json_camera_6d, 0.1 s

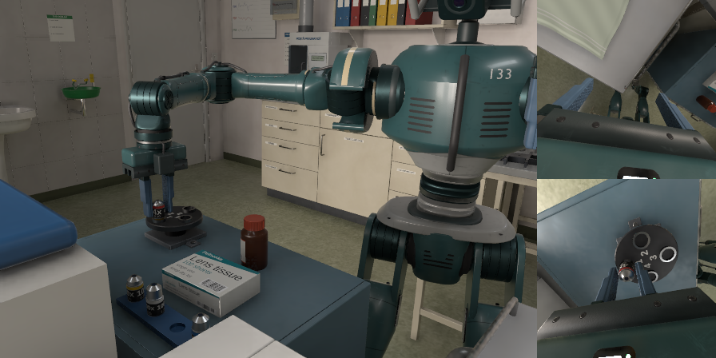R -213 55 859, -1 96 28, 75 -18 64, 31. L 341 -39 458, 0 96 30, -92 -12 36, 110. Base. Camera 381, 0 -96 -30
{"right": {"position": [-0.213, 0.055, 0.859], "rotation": [-0.660, -0.220, 0.719, 0.752, -0.175, 0.636], "gripper": 0.031}, "left": {"position": [0.341, -0.039, 0.458], "rotation": [-0.382, 0.271, -0.883, -0.924, -0.117, 0.364], "gripper": 0.110}, "base": [0.000, 0.000, 0.000]}

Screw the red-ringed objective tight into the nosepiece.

{"right": {"position": [-0.213, 0.055, 0.859], "rotation": [-0.944, -0.108, 0.311, 0.329, -0.263, 0.907], "gripper": 0.031}, "left": {"position": [0.341, -0.039, 0.458], "rotation": [-0.382, 0.271, -0.883, -0.924, -0.117, 0.364], "gripper": 0.110}, "base": [0.000, 0.000, 0.000]}
